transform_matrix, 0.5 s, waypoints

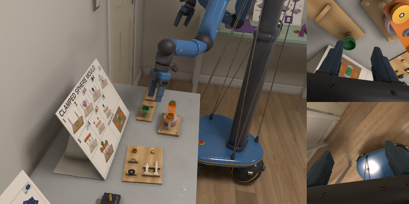R 442 -54 973, 28 13 -95, -20 -96 -19, 94. L 128 735 912, 2 28 -96, -90 42 11, 52. Base. Camera -470 1726 1623, 44 -72 -54, -83 -55 6
right matrix: 0.939 -0.198 0.281 0.442 -0.241 -0.962 0.126 -0.054 0.245 -0.186 -0.951 0.973; gripper: 0.094
left matrix: -0.438 -0.899 0.016 0.128 -0.861 0.425 0.279 0.735 -0.258 0.108 -0.960 0.912; gripper: 0.052
base: 0.000 0.000 0.000

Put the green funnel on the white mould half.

right matrix: 0.939 -0.198 0.281 0.442 -0.241 -0.962 0.127 -0.054 0.245 -0.187 -0.951 0.973
left matrix: -0.059 -0.998 0.023 0.152 -0.927 0.063 0.370 0.750 -0.371 0.000 -0.929 0.888
